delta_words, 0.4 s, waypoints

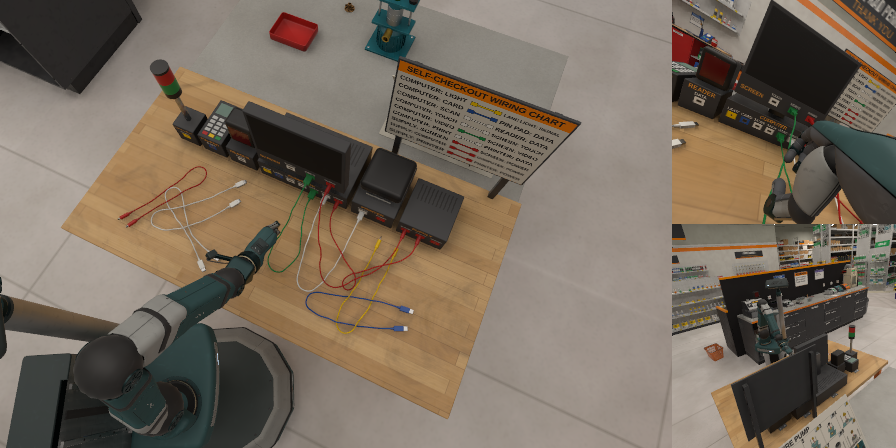R -199 1141 381, -1 92 38, 66 -28 70, 15, tips 17 26 106, 17 68 107, 6 44 74. Base. Camera 2088, 0 94 35, 100 0 0

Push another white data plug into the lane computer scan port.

R left 38 down 18 away 80 tipnear 11 ccw 20 tipright 13 open 1t500500500i500500500m500500500 B500500500
